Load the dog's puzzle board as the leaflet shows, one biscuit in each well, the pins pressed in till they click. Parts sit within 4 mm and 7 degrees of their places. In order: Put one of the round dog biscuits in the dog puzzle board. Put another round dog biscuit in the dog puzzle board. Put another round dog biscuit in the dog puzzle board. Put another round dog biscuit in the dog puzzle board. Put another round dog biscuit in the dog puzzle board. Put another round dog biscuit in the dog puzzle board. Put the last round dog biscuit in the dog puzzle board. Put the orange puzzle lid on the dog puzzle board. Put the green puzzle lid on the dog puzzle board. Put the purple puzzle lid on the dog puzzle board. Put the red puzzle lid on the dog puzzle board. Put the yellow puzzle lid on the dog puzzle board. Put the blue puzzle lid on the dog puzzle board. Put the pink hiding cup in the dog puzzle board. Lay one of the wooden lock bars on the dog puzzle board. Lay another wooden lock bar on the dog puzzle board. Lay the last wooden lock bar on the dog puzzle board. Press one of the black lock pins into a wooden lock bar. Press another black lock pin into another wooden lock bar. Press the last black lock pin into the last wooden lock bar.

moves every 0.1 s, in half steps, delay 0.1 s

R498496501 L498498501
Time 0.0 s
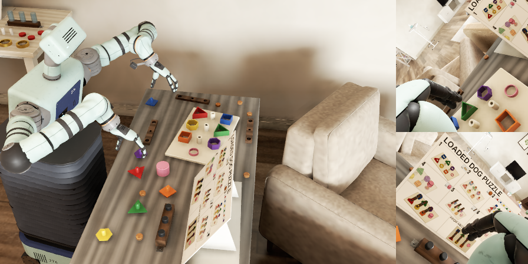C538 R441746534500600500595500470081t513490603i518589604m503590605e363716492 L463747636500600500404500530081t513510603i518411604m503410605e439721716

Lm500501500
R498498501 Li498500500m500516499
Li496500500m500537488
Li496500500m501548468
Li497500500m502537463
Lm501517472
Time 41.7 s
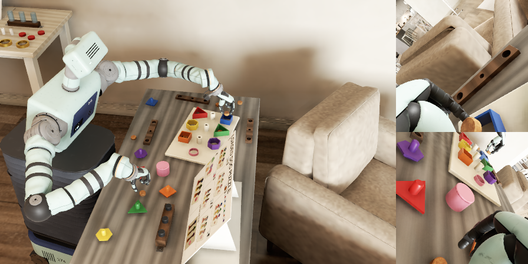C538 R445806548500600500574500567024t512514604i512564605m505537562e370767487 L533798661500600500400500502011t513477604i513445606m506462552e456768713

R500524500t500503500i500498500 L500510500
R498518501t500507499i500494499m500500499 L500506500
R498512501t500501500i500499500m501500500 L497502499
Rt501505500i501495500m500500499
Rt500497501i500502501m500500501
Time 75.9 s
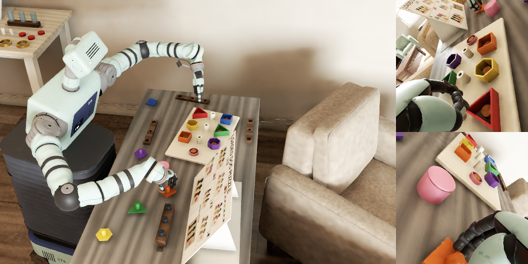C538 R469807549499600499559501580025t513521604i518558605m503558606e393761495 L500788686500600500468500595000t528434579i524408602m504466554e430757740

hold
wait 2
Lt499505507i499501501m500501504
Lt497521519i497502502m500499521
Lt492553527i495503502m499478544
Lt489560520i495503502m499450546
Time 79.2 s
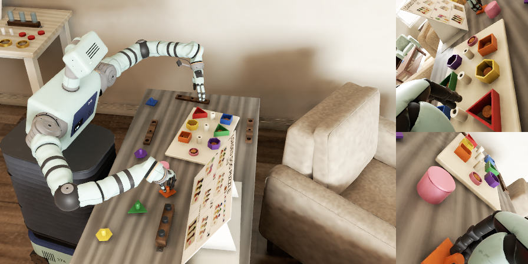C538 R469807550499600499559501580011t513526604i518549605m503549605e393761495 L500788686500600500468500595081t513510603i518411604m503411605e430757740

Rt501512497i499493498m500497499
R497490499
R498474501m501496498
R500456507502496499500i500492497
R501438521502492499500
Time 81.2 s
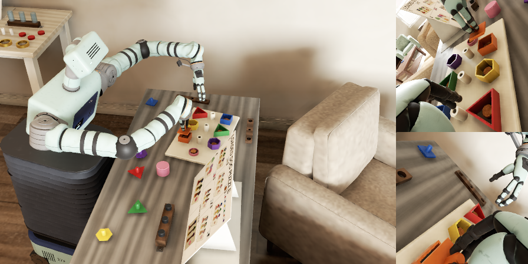C538 R485792627500600499518501598009t513527604i518549605m504549605e433755552 L500788686500600500468500595081t513510603i518411604m503411605e430756740

hold
R499498498502500499500
hold
hold
Rt502508498i499496499m500498500
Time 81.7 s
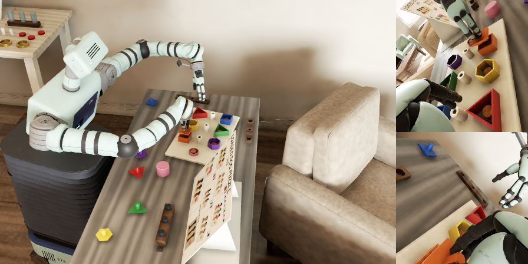C538 R485794628500600500517500598009t513527604i518549605m504549605e433756553 L500788686500600500468500595081t513510603i518411604m503411605e430757740

hold
Ri499495498m500498499
Rt501507498
R497500499
R497506499502496499500
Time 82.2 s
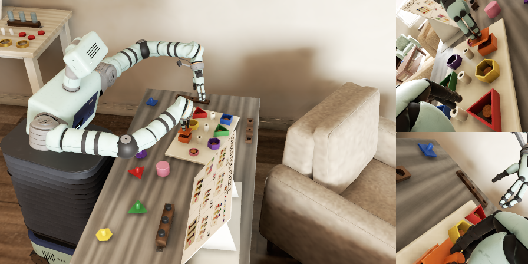C538 R485794628500600500517500598009t514527604i518550605m503549605e433757553 L500788686500600500468500595081t513510603i518411604m503411605e430757740

R496510498
R496512498
R496512498
R496510498t500508497
R497506499i500494498
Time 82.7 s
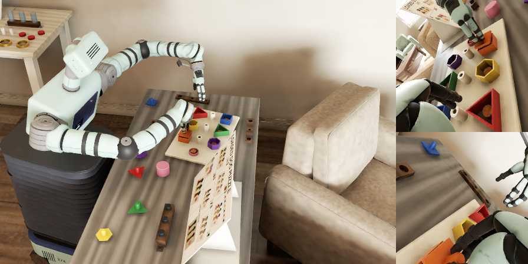C538 R485798628501600501516499599009t514527604i518550605m503549605e432759552 L500788686500600500468500595081t513510603i518411604m503411605e430757740

R497502499
R496500498
hold
hold
hold
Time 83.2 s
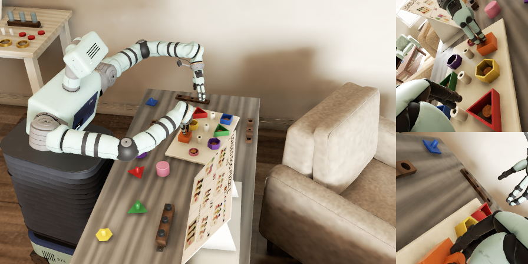C538 R485799628501600501516499599009t513527604i518550605m503549605e432760552 L500788686500600500468500595081t513510603i518411604m503411605e430757740

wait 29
R497496499t500505499i499496499 Lt500490502i500504501m500504500
Rt500501500i500499500m500499500 L497494499t500485502i500509501m500510500
R497494499t500499500i500501500m500501500 Lt500483501i500512501m500512500
R497492499t500499500i500502500m500502500 L495494496t500488500i500512500m500512500
R496480498t500498500i500502500m500503500 L490496483t500489500i500511500m500512500
R493468493t500498500i500503500m500503500e502480496 L485500467i500511500m500512500
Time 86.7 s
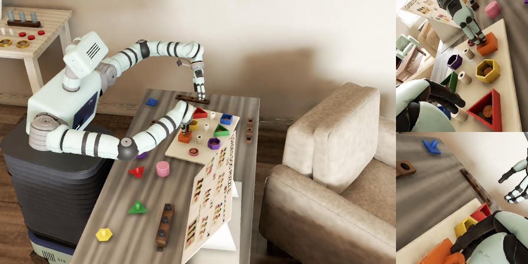C538 R485798628501600501516499599013t513526604i518551606m503550605e432759552 L500787686500600500468500595055t513493605i518425606m503424605e430756739

R482460471t500493500i500508500m500509500e497478469 L480500444t500492500i500511500m500512500
R468462444t500492500i500509500m500510500e490484438 L476498423i500501500m500499500
R454472418t500494500 L475498403500502500500t500491499i500502500m500499500
R444482398501502502500 L476498385t500498500i500503500m500504500
R442490390 L478498377499502498500m500504500e563534450
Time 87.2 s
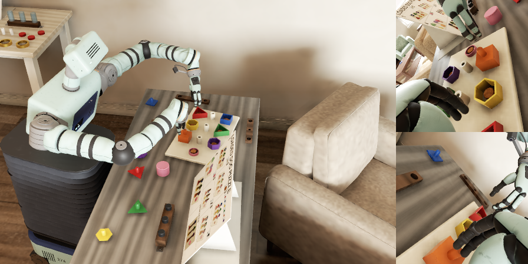C538 R476789611502600501517498599031t513518604i518561606m503561606e427755532 L494788662499600501469499595034t513481604i518435606m503433605e438757734

R441494393499502503500 L480498376i500502500m500501500e569542436
R440496394 L483498377497502499500t500501500i500501500m500501500e572540425
R438498392499502503500 L483498377i500501500m500502500
R440498391499502503500 L480498376499502498500m500503500
R440498391499502503500 L477498375
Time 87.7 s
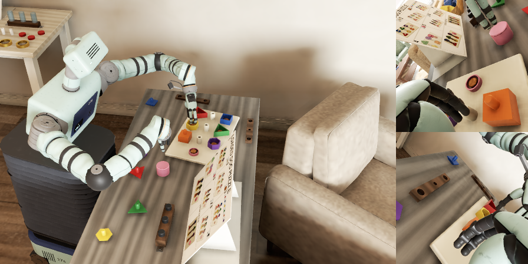C538 R460789582501600501519498598032t513517604i518561606m503562606e409756505 L490789628499600501470499595032t513483604i518438606m503437605e456765715

R440498391499502503500 L474498377499502498500
R440498391499502503500 L468498379
R440498391 L460498381499502498500e535518392
R441498393498502501500 L452498384
R441498393 L445500388497502499500
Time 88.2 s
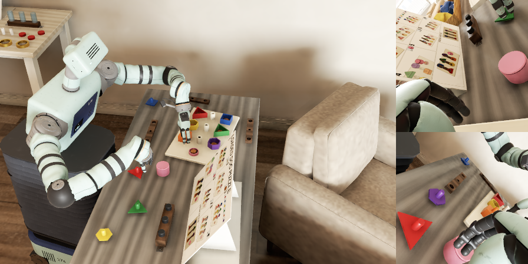C538 R446789554501600501521498598032t513517604i518561606m503562606e381752489 L482790598500600501472499596032t513483604i518438606m503438605e467768687

R441498393499502503500 L440500391
R441498393499502503500e407460487 L435500394499502498500
R441498393498502501500e411450496 L432500396
R441498393498502501500 L431500399498502501500
R444498398498502501500 L432498405
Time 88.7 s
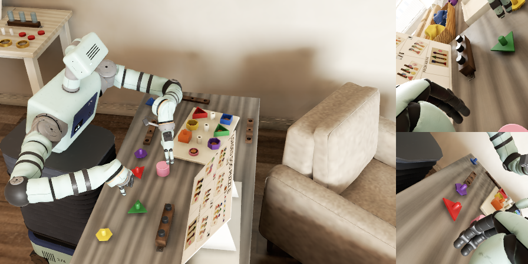C538 R431789525501600501523499597032t513517604i518561606m503562606e354739486 L466790568500600501473499596032t513483604i518438606m503438605e468767658

R457502426499502503500 L448500431
R473502453 L468498456e486508450
R482504467e491504501 L477500467499502498500
R482504471e491526496 L478500469
R480504468497502499500e483530496 L476496468
